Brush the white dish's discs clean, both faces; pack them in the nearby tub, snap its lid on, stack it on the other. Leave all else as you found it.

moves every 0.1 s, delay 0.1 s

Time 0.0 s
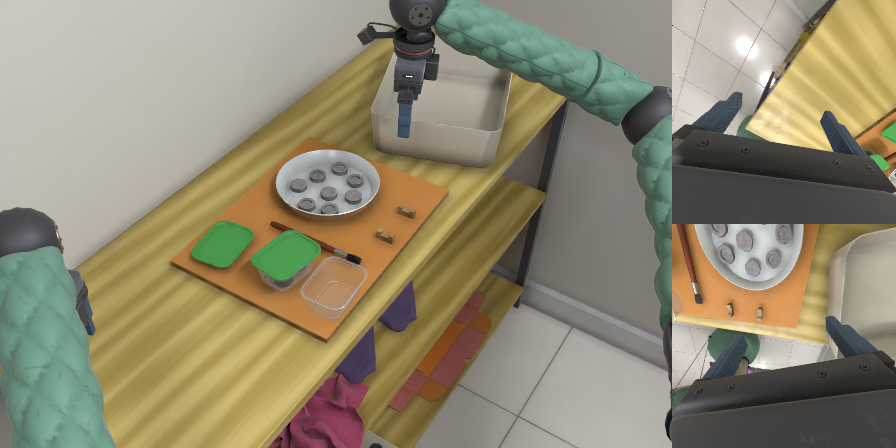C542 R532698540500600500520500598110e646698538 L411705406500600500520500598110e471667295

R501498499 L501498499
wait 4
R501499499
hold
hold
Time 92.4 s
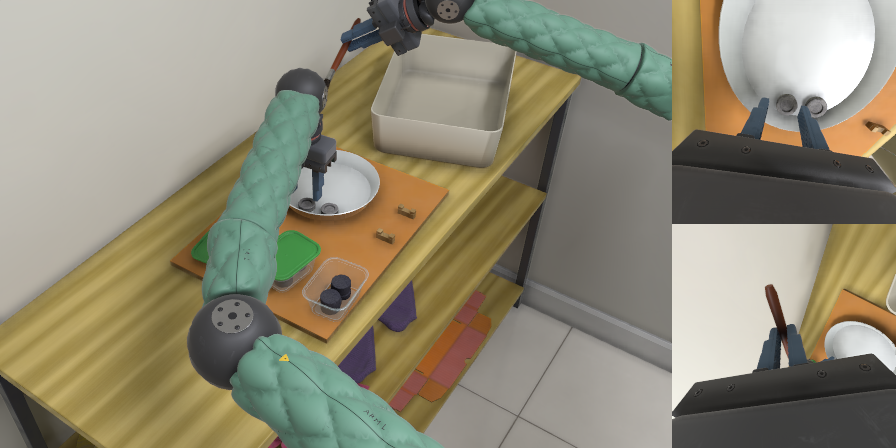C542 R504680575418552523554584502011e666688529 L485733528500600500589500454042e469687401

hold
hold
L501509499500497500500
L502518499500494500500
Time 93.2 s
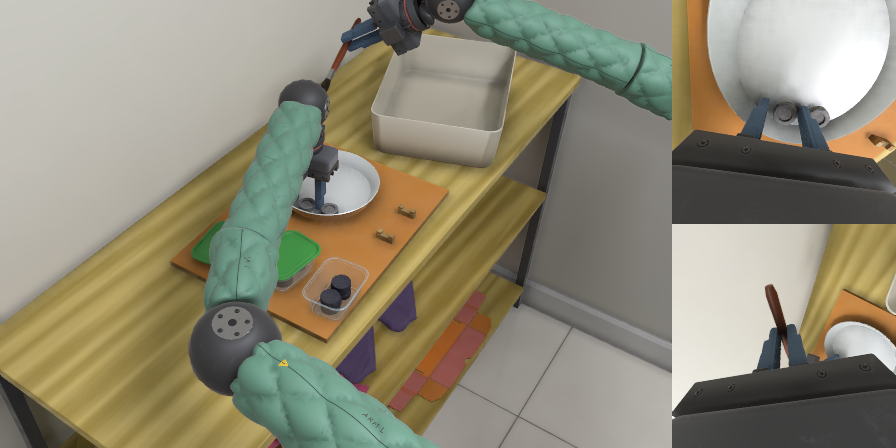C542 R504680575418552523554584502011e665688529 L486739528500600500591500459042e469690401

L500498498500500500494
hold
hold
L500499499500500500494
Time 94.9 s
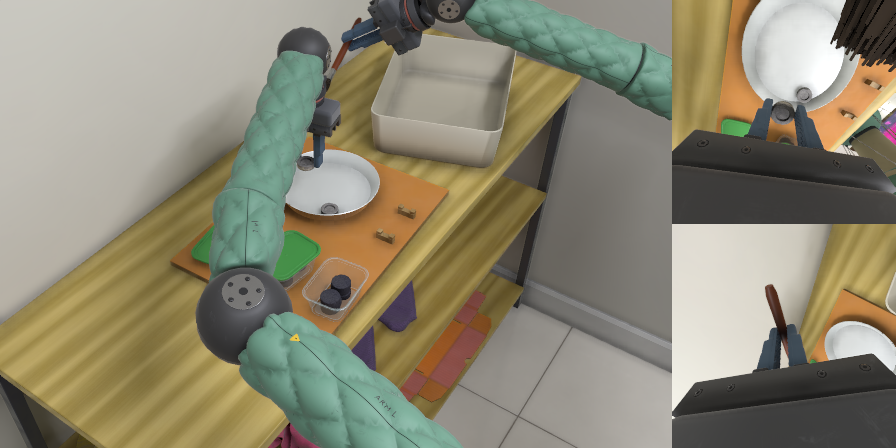C542 R504680574418552523554584502011e665688529 L487709529500600500592500461032e475673404

R491498476 L502457502500498500500
R492498478500500499500e490499500 L502469501e518487514
R495498486 L501483500
R498498494
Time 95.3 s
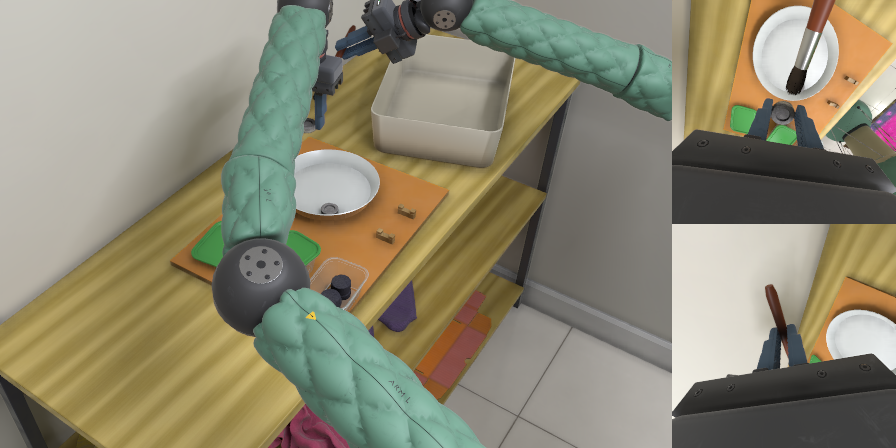C542 R500680566418553523555584502011e664687529 L488693531500600500593500463032e480666407

L500499498
hold
L500498498
hold
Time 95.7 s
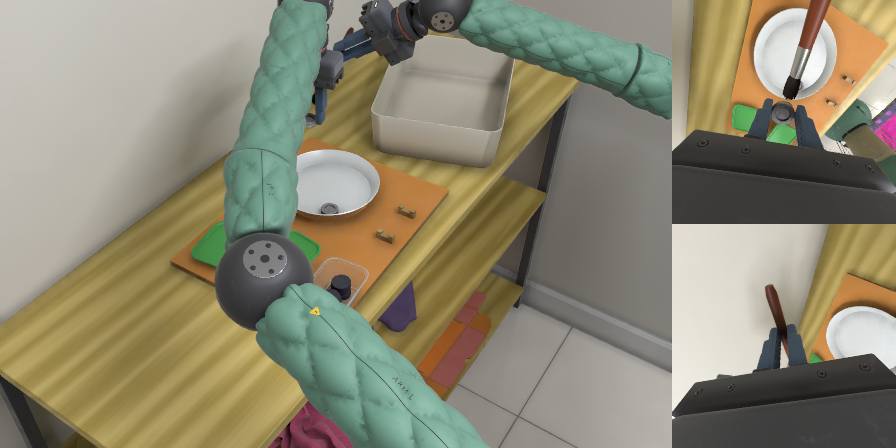C542 R500680566418553523555584502011e664687529 L488693531500600500593500463032e479666407

hold
L500498498
L500498498
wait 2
R494500490
R488502480500500501500
R484505470
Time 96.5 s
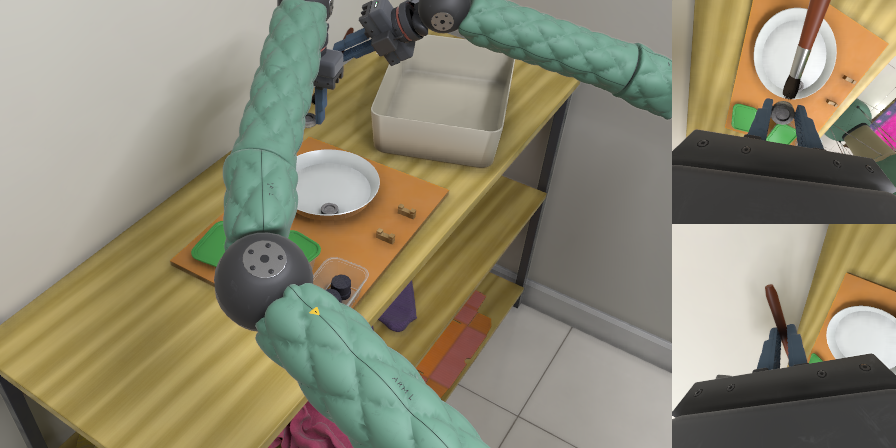C542 R499680564418553523555584502011e662687529 L488693531500600500593500463032e479666407

R488505469e487503500
R499503489e496502500
R508501510
R507500503
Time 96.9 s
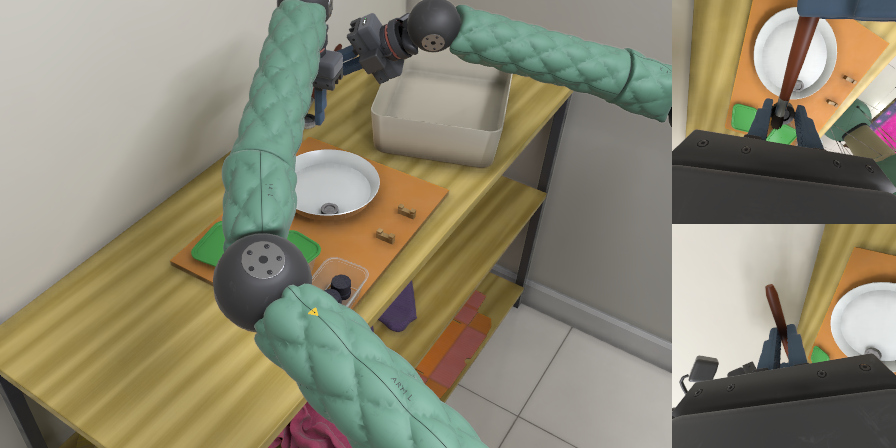C542 R496682556418552522554584501011e663687529 L488693531500600500593500463032e479666407

R500500486502500499500
R501499492
R508500513500499499500
R513506527495500501500
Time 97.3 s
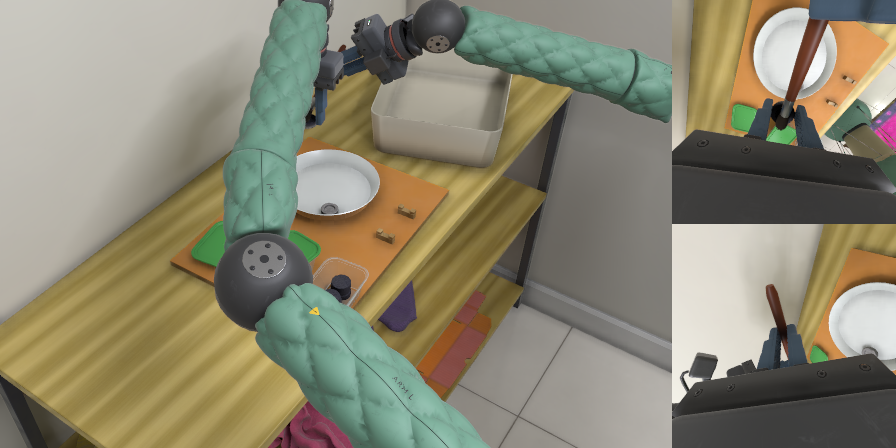C542 R497682556417552522553584501011e664688529 L487693531500600500593500463032e479666407

R510513527489500504500
R505523520486500506500e500526501
R501530511484500506500e498529501
R498533502482500507500e498534500
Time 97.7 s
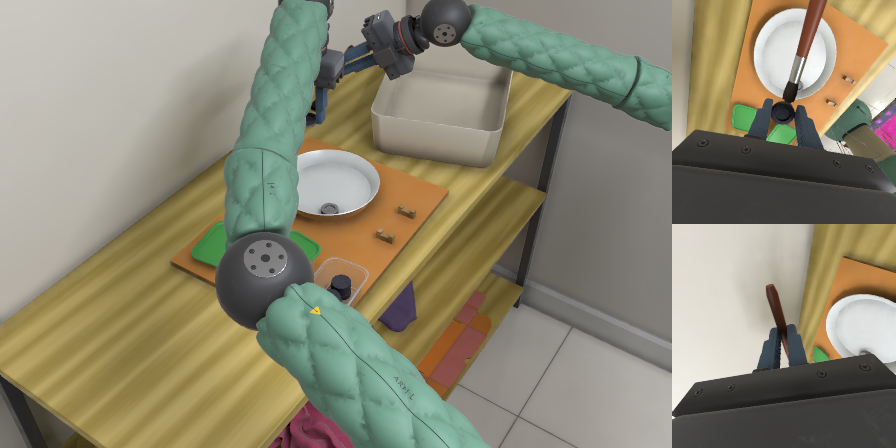C542 R500690566414550513548587487011e666697529 L488693531500600500593500463032e480666407

R495531495482500507500
R493525487484500507500
R490516479486500506500
R488503471491500504500
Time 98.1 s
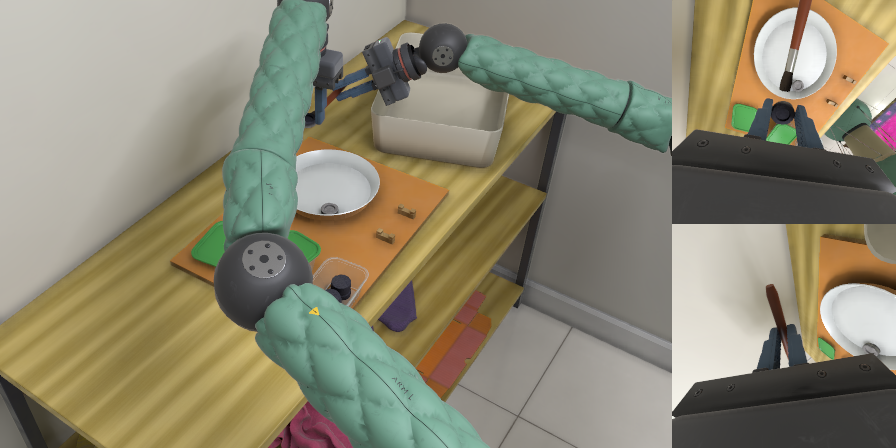C542 R498703563410543502540585465011e667708529 L487693531500600500593500463032e479666407

R488494469
R498492489e493500500
R508494510e497503500
R507497502e497505500
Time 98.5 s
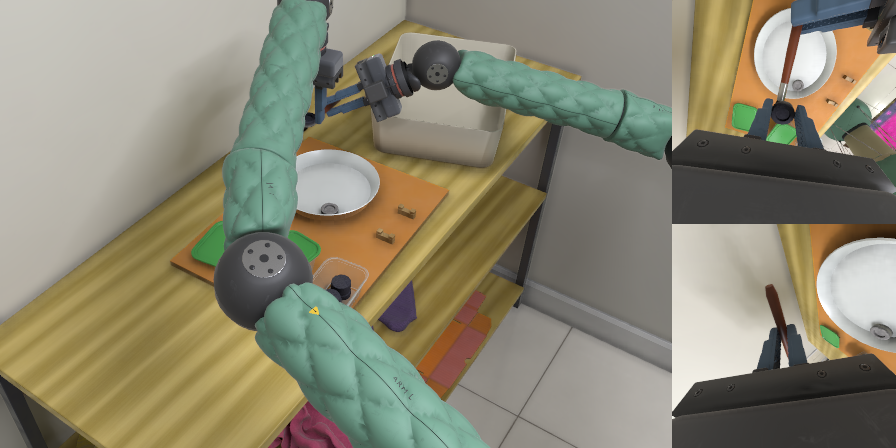C542 R495702556409541500538584462011e667707529 L488692531500600500593500463032e480666407

R500498485
R502497492
R509497512 L500500496
R511502524 L503505489
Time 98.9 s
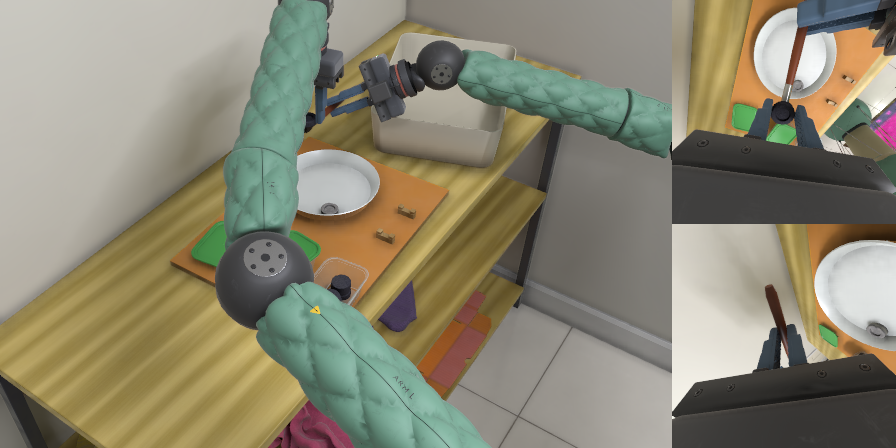C542 R497702556409541500538584462011e668707529 L488692531500600500593500463032e479666406

R508506523499500500500 L506511479500501500500
R504499515503500499500 L507517466500502500500
R502488508508500497500 L509519457500502500500
R502478506511501496500e491484501 L511521452500502499500e472518470
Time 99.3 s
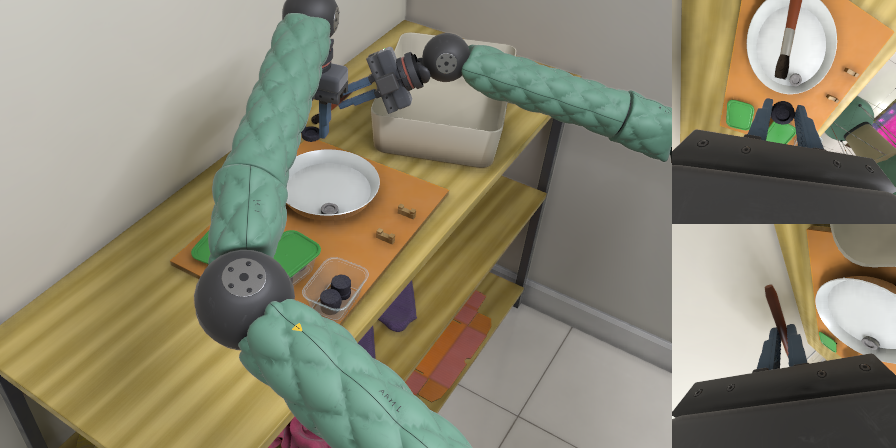C542 R500703565409542500539585464011e668708529 L490698521499600500592501462032e468670395

R504475507512501495500e491481501 L513522452500503499500e474517468
R505474509513500495500e490483500 L513523453500503499500e477518471
R505475510514500495500 L513524453499503500500e479520472
R503475510514500494500 L512524453499503499500e480519470
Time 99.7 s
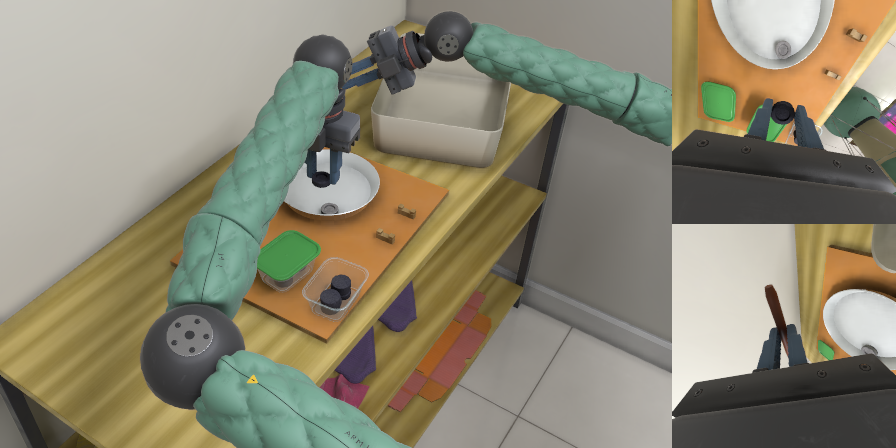C542 R502693569412547509545587479011e668698529 L495709501499600501591501458032e457676380

R503475509513500494500 L512523454500503499500
R503474509513500495500 L512523453500503499500
R504477508512501496500 L511522455
R503482506509501496500 L509517463499502500500
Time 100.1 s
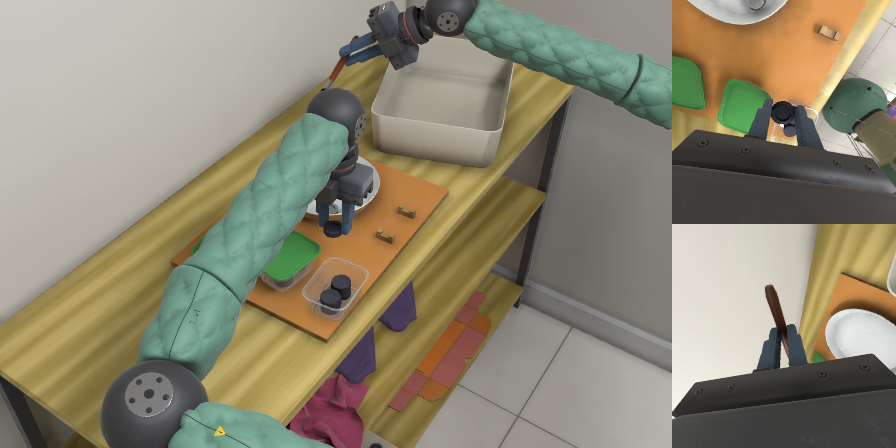C542 R503684573416551518552585496011e666691529 L500719482500600501589501454032e449682365

R502487504506500497500 L507512473
R501494502503500499500 L504506486
hold
hold
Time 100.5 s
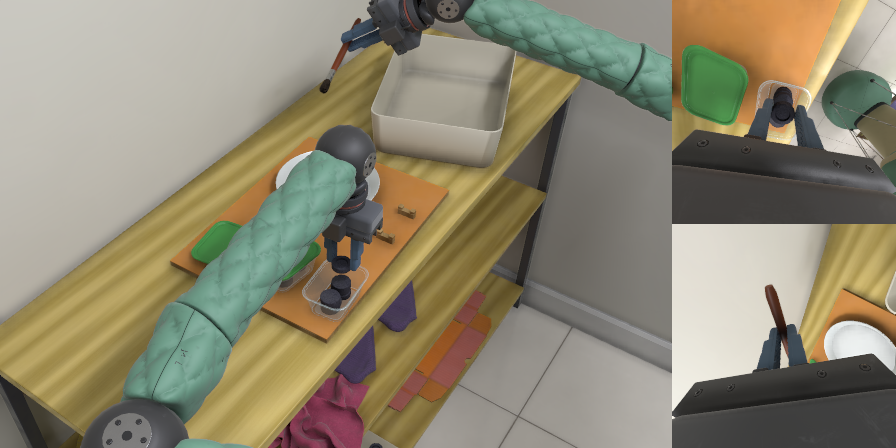C542 R504680575418553523554584502011e665689529 L503724473500600500588500453032e447685361

hold
R500497497 L500505498501501500500e500503501
L500511498501501499500e500508502
L500514498
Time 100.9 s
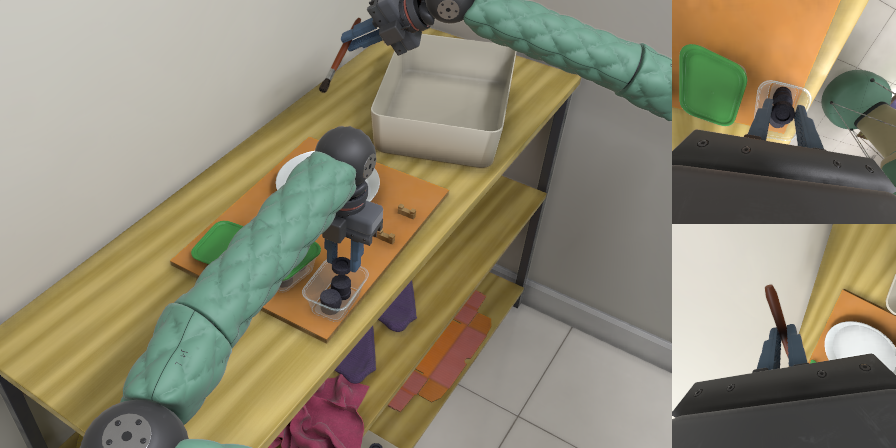C542 R504680575418552523554584502011e665689529 L503726473500600500588501452032e446685360

L500513499
L500509499
L501503499500500500510
hold
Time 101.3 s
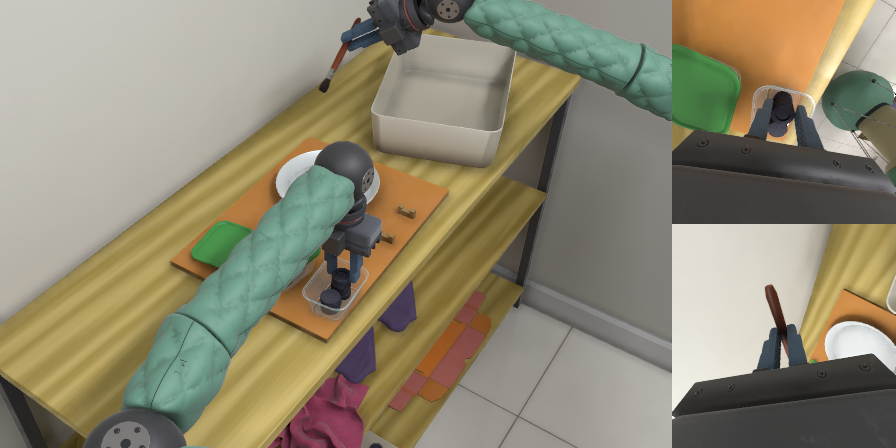C542 R504680575418552523554584502011e665689529 L502731473500600500588500452032e446688360

hold
hold
L499497499
L499488499
L500478502500499500500
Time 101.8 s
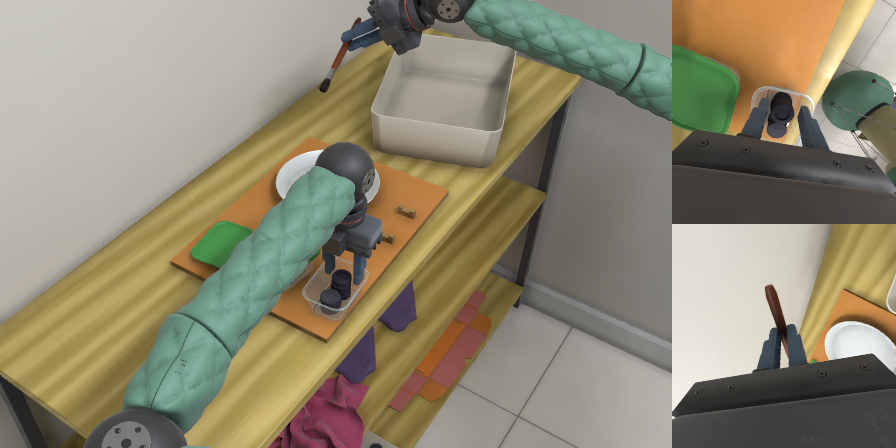C542 R504680575418552523554584502011e665689529 L502730473500600500588500452042e446687360

L499474515500495500500
L496477530500491500500
L494487543500487500500e517494539
L494497549500485500500e520496543
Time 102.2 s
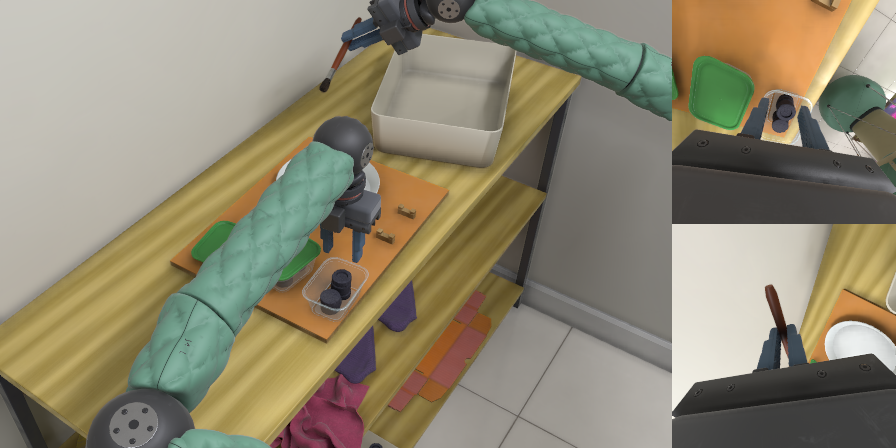C542 R504680575418552523554584502011e665689529 L501721482501600500592500461042e451683370

L494502550501484500500e521499542
L493503550501484500500
L493502549501484501500
L494504550501484501500
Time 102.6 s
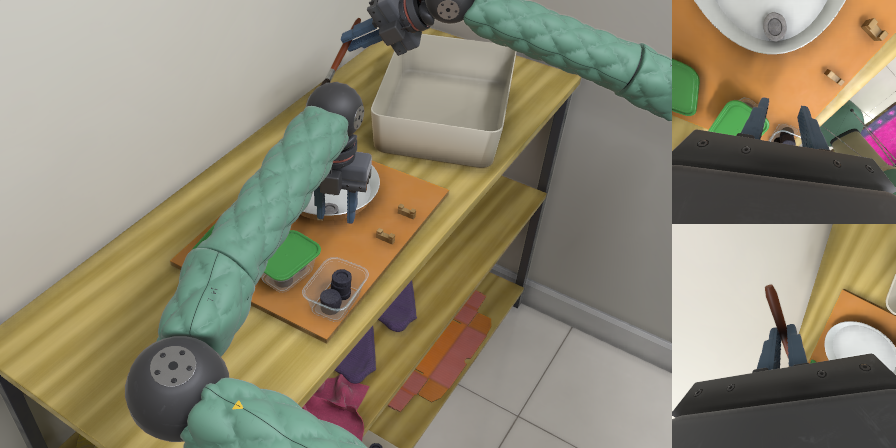C542 R504680575418552523554584502011e665689529 L499722504501600500598499483042e460681386

L495511546501485501500
L495519538500488500500
L496523523500492500500e517515524
L498522508e508514512
